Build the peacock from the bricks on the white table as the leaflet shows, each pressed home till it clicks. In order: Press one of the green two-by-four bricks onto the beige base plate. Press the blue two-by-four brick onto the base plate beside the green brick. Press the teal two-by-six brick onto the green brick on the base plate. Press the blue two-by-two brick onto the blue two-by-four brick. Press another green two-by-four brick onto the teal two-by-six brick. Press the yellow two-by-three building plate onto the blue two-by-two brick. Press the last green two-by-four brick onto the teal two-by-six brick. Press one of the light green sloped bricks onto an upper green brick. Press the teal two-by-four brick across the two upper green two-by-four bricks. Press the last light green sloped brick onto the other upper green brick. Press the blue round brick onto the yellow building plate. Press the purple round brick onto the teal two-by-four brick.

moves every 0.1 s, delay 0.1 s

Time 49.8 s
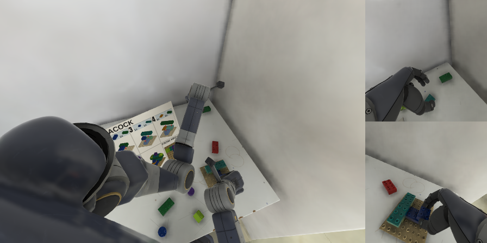C551 R545663306487594532593500536026t515525624i523566625m506566625r490542556l478542551e540632203 L523638392526596510534501406046t515484624i524423625m507423625r490460566l479461559e496621293 E533550

hold
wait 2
R500500498
hold
hold
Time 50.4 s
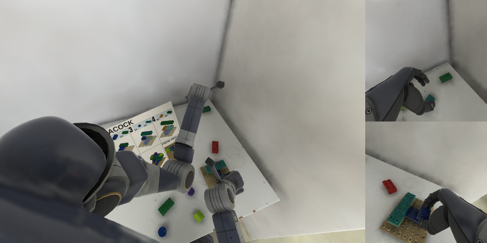C551 R545663306487594532593500536026t515525624i523566625m506566625r490542556l478542551e540632203 L523638392526596510534501406046t515484624i524423625m507423625r490460566l479461559e496621293 E533550

R500500498
R499501498499500500500
R499502498
R500502499
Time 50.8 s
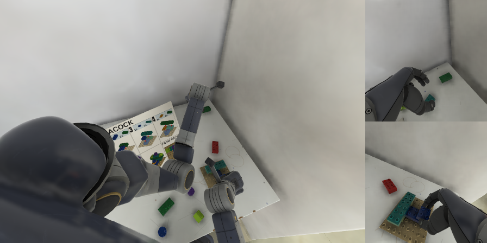C551 R545664306487594532593501536026t515525624i523566625m506566625r490542556l478542551e540632203 L523638392526596510534501406046t515484624i524423625m507423625r490460566l479461559e496621293 E533550

R500502499
R500503499
hold
R500501498
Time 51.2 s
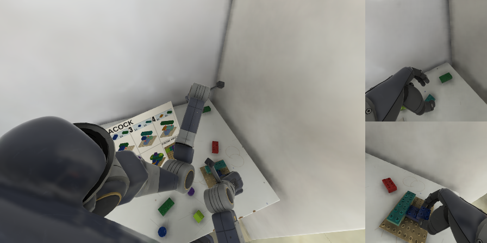C551 R545665306487594532593501536026t515525624i523566625m506566625r490542556l478542551e541632203 L523638392526596510534501406046t515484624i524423625m507423625r490460566l479461559e496621293 E533550

R500501498
hold
hold
R500504499
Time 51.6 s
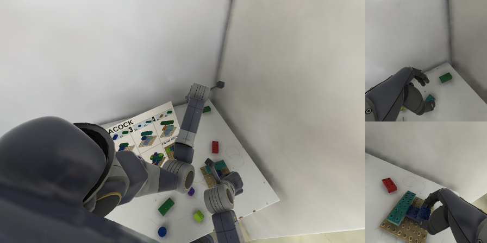C551 R545665306487594532593501536026t515525624i523566625m506566625r490542556l478542551e541632203 L523638392526596510534501406046t515484624i524423625m507423625r490460566l479461559e496621293 E533550

R500506499
R500508499
R500508499
Rt501526491i499488497m499488496r500501500
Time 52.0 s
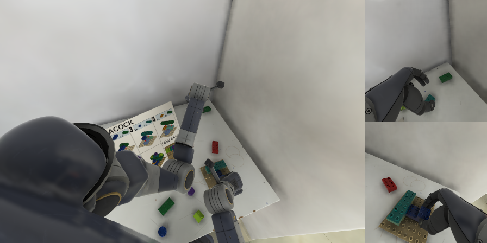C550 R545666306487594532593500536026t515525624i523566625m506565624r490542556l478542551e541632203 L524638392526596510534501406046t515484624i524423625m507423625r490460566l479461559e497621294 E533550

R500507499499500500500
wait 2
L500491499500500501500
L498482499501499502500
L493469500501498505500
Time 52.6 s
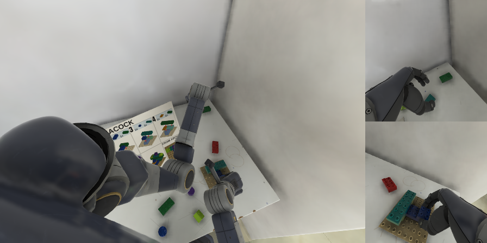C550 R546666306487594532593500536026t515525624i524566625m506565625r490543556l478542551e541632203 L524636393526596510534501406046t515484624i524423625m507423625r490460566l479461559e497620294 E533550

L487459499501497507500
L479452498502496508500
L471452496502495508500
L464456494501496508500
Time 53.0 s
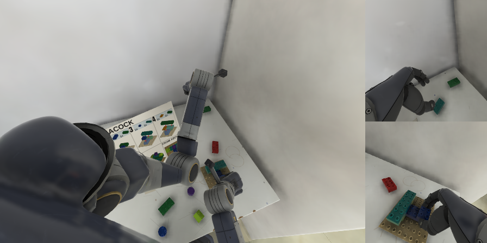C550 R545666306487594532593500536026t515525624i524566625m506565624r490543556l478542551e541632203 L517620392516598514538506408046t515484624i524423625m507423625r490460566l479461559e501616299 E533550

L459461492501496509500
L455467490501496509500
L452471489501496509500
L450476487501495509500
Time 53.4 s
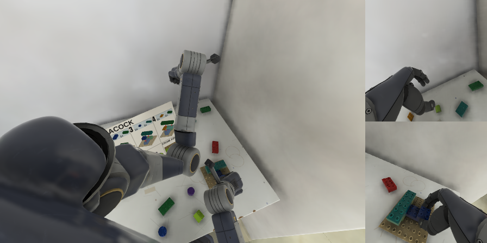C550 R545666306487594532593500536026t515525624i524566625m506565625r490543556l478542551e541632203 L499602389503599516543514411046t515484624i524423625m507423625r490460566l479461559e501613305 E533550

L449480486501495509500e493500508
L448485486501496509500
L447488485501496509500
Rt500526492m500489497 L446491484500495509500
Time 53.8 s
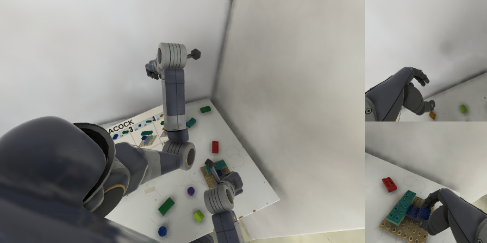C550 R546666306487594532593500536026t515525624i524566625m506565625r490543556l478542551e541632203 L476593384489598518547521414046t515484624i524423625m507423625r490460566l479461559e497612309 E533550

L446493484500495509500
L446495484500496510500
L446497483500496510500
L446500483501496509500
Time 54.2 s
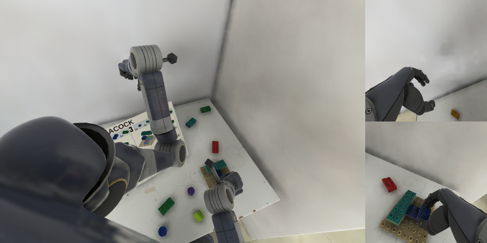C550 R546666306487594532593500536026t515525624i524566625m506565625r490543556l478542551e541632203 L451590377474595517549528417046t515484624i524423625m507423625r490460566l479461559e489615311 E533550

L447501483501496509500
L451502484500496508500
L457503486500496507500
L467503489500497506500
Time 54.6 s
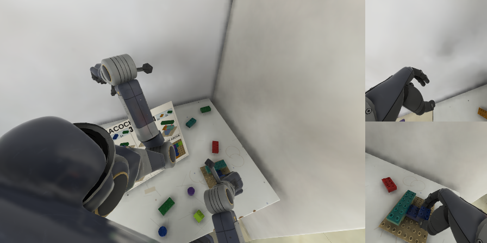C550 R546666306487594532593500536026t515525624i524566625m506565625r490543556l478542551e541632203 L427590369461591516549535420046t515484624i524423625m507423625r490460566l479461559e481619310 E533550

R500506499t499520494i499491497m499491497 L477501491500498505500
R500504499t500507498i500497499m500497499 L488500495
R500502499t500499500i500501500m500501500
R500500499t500498500i500502500m500502500
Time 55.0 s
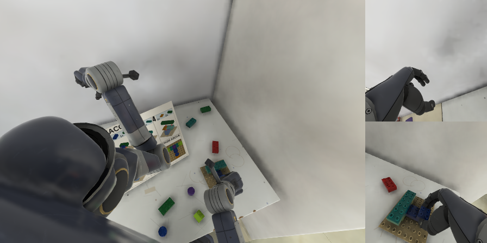C550 R546666306488594532593500536026t515524624i524566625m506566625r490543556l478542551e541632203 L415591366454588514550538422046t515484624i524423625m507423625r490460566l479461559e477621308 E533550

R500497499t500497500i500503500m500503500
R499490498t500497500i500504500m500504500
R498483498500498500500t500496500i500506500m500506500r500498502l500499501
R493479496500492500500t500495500i500507500m500508500r500499504l501498505
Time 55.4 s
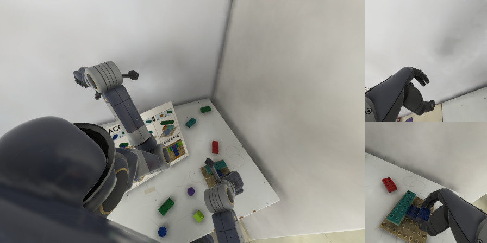C551 R545664306487594531593501536033t515521624i524569625m506569625r490543556l478542551e541632203 L415591366454588514550538422046t515484624i524423625m507423625r490460566l479461559e476621308 E533550

R486478493500485500500r500497505l500499504
R478482491500478500500r500499506l500499503
R473488489500475500500l500500502
R472492488500474500500t500500501i500501500r500501503
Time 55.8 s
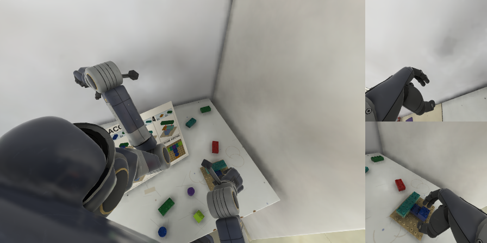C551 R539655303481594528583501555045t515517624i524576625m506577625r490540562l478540555e542632200 L415591366454588514550538422046t515484624i524423625m507423625r490460566l479461559e476621308 E533550

R473494489500474500500r500500502l501500502
R474496490501473499500r500500502
R474498490501473500500l500500502
R474498489500473500500l500500502
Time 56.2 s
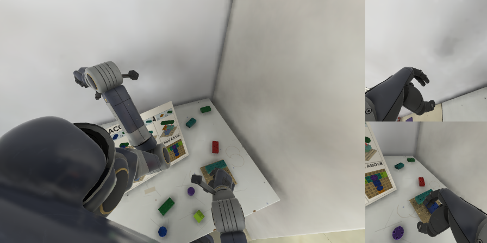C550 R527653299472594518555500584046t515516625i524577625m506577625r490540565l479540557e538630193 L415591366454588514550538422046t515484624i524423625m507423625r490460566l479461559e477621308 E533550

R474499490500473500500
R474500490500473500500
R474500490500473500500
R474501490500473500500
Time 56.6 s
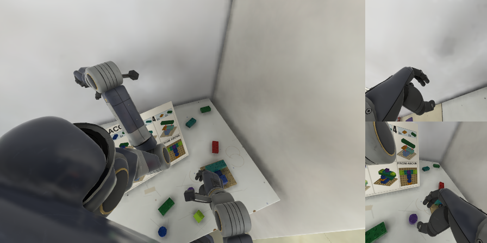C550 R514653294467594505516500599045t515516625i524577625m506577625r490540566l478540559e541630192 L415591366454588514550538422046t515484624i524423625m507423625r490460566l479461559e476621308 E533550

R474502490500473500500
R473503490500473500500
R473503490500474500500
R475504490500477500500
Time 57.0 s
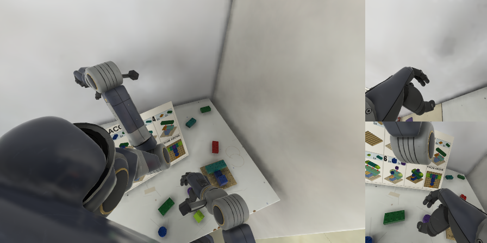C550 R503653290468595492475500597045t515516625i524577625m506577625r490540566l478540559e548632199 L415591366454588514550538422046t515484624i524423625m507423625r490460566l479461559e476621308 E533550

R476505491500479500500
R478506491500481501500
R481508492500483501500
R484509493500486500500
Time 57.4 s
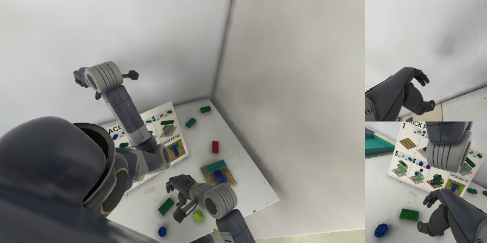C551 R492656285473595482445500583045t515516625i524577625m506577625r490540566l478540559e555633209 L415591366454588514550538422046t515484624i524423625m507423625r490460566l479461559e476621308 E533550

R487510495500489500500
R492511497500492501500
R497511498500494501500
R499509498
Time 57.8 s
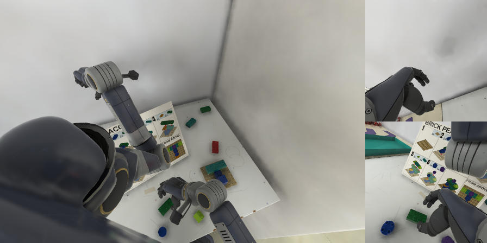C551 R486660283477594477430501572045t515516625i524577625m506577625r490540566l478540559e559633215 L415591366454588514550538422046t515484624i524423625m507423625r490460566l479461559e476621308 E533550

R500507499
hold
hold
hold
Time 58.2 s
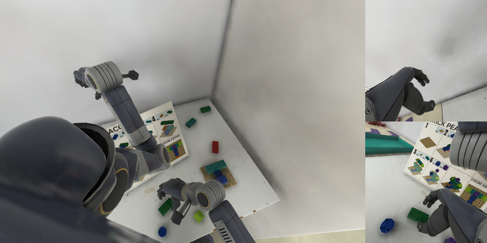C551 R486664283477594476429500570045t515516625i524577625m506577625r490540566l478540559e559633215 L415591366454588514550538422046t515484624i524423625m507423625r490460566l479461559e476621308 E533550

R500505497
R500511495t500501500
R500514496501501500500t500506499i499498500m500498499r500500499l500500499
R500515497t500503500i500497500m500497500r500500501l500499500
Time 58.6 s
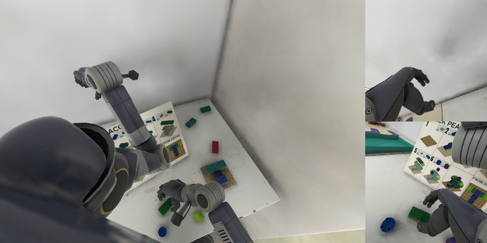C551 R486666283477594476429500570045t515517625i524577625m506577625r490540566l478540559e558633213 L415591366454588514550538422046t515484624i524423625m507423625r490460566l479461559e476621308 E533550

R500512498t500505500i500496500m500496500
R500508499t500503500i500496500m500496500r500500501
R500504499t500504500i500496500m500496500
R500502499t500504500i500496500m500496500
